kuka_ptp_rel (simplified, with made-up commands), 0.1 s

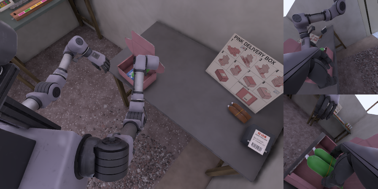R joints 32 3 84 27 -85 -47, 629 -225 923, 11 -6 -99, 65 76 3, 65, tips 14 6 124, 24 86 125, 5 87 125, -14 86 121, -35 81 110. L joints 54 -4 37 -143 97 78, 602 24 954, 4 -6 -100, 29 95 -5, 31, tips 15 -23 124, 23 -70 125, 5 -70 125, -13 -70 122, -33 -71 109. Torso joints 482. Base. Camera -6 -350 1810, 46 10 -88, 10 -99 -6

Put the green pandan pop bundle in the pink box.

R: PTP_REL {A1 0.30, A2 0.28, A3 -1.40, A4 0.34, A5 0.95, A6 -0.56}
R: GRIP(50.4)
L: GRIP(32.0)
